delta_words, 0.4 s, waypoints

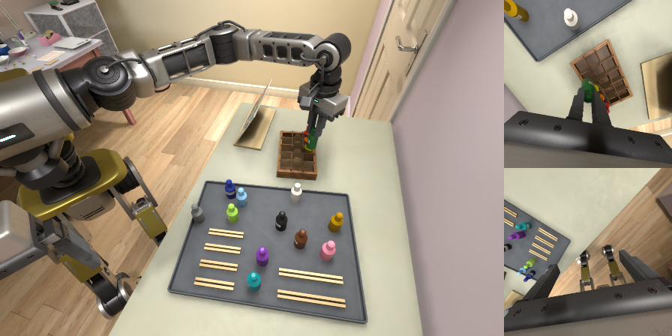R -268 293 69, 0 100 0, -79 0 -62, 110. L 156 416 492, 0 100 1, -63 -1 78, 15. Base. Camera 560, -3 75 66, 100 4 0

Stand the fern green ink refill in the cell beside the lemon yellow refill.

R right 0 L down 43 tipaway 0 close 14 B500500500
